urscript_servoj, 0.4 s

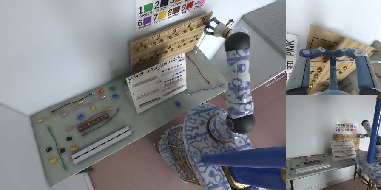R joints 1 53 -45 93 125 68 63, 721 -204 285, 91 23 -36, -37 1 -93, 7, tips 0 -12 132, 10 5 132, -9 4 131. Torso joints 585. Base. Camera 32 497 1016, 38 -16 -91, -29 -96 4
servoj([0.0144, 0.9290, -0.7888, 1.6240, 2.1809, 1.1801, 1.1077])
rq_move(243)
set_thumb([0.000, -0.012, 0.132])
set_index([0.010, 0.005, 0.132])
set_middle([-0.009, 0.004, 0.131])
set_torso([0.585])
set_base([0.000, 0.000, 0.0000])

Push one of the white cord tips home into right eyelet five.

servoj([0.0255, 0.9552, -0.7603, 1.6042, 2.2375, 1.1867, 1.0718])
rq_move(255)
set_thumb([0.000, 0.002, 0.123])
set_index([-0.007, -0.004, 0.117])
set_middle([0.008, -0.004, 0.117])
set_base([0.000, 0.000, -0.0006])
